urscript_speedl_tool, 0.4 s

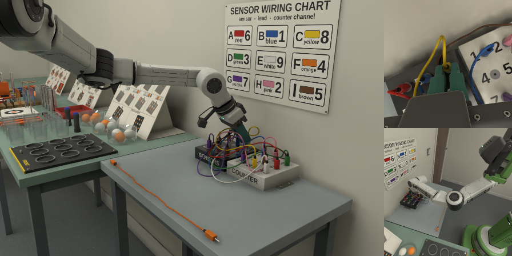R 169 337 1028, 51 84 20, 37 0 -93, 11. Base. Camera 418, 0 28 96, 100 0 0

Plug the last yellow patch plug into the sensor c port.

speedl(in_tool([-0.010, -0.002, 0.016, 0.00, 0.00, 0.00]), a=5)
rq_move(255)
set_base([0.000, 0.000, 0.000])
